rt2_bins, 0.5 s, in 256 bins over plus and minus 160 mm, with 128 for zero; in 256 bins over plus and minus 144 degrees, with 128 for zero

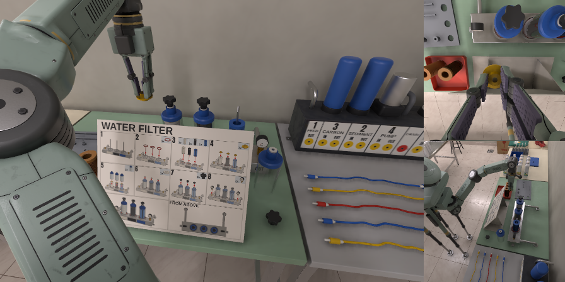R 759 180 330, 0 1 -100, -14 -99 -1, 19. Base. Camera 243 -1 544, 79 -1 -61, -1 -100 0

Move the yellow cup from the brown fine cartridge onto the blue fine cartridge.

0 150 33 121 128 128 128 226 128 128 128
